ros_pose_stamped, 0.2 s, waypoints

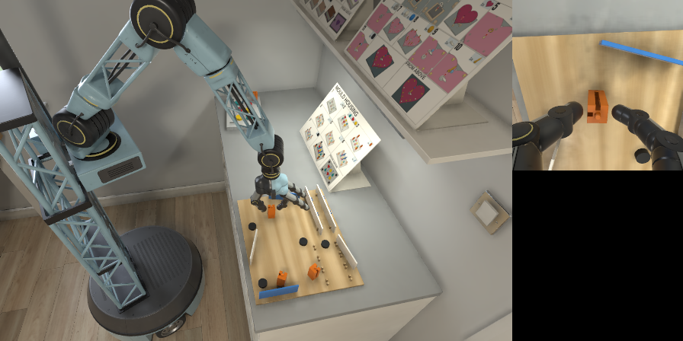R 504 -437 66, 5 -3 -100, 86 -50 6, 36, tips 0 -31 176, 30 125 157, 0 29 178, -30 124 157. Camera 50 -967 966, 41 57 -71, 82 -57 1
pose: {position: {x: 0.5043, y: -0.4373, z: 0.0660}, orientation: {x: 0.866, y: 0.500, z: 0.012, w: 0.026}}
gripper: {position: 0.0364}
thumb: {thumb_x: 0.0000, thumb_y: -0.0310, thumb_z: 0.1760}
index: {index_x: 0.0303, index_y: 0.1246, index_z: 0.1568}
middle: {middle_x: 0.0000, middle_y: 0.0287, middle_z: 0.1781}
ring: {ring_x: -0.0303, ring_y: 0.1244, ring_z: 0.1569}

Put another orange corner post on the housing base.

pose: {position: {x: 0.5043, y: -0.4372, z: 0.0660}, orientation: {x: 0.866, y: 0.500, z: 0.012, w: 0.026}}
gripper: {position: 0.0285}
thumb: {thumb_x: 0.0000, thumb_y: -0.0265, thumb_z: 0.1761}
index: {index_x: 0.0303, index_y: 0.1245, index_z: 0.1575}
middle: {middle_x: 0.0000, middle_y: 0.0242, middle_z: 0.1781}
ring: {ring_x: -0.0303, ring_y: 0.1245, ring_z: 0.1568}
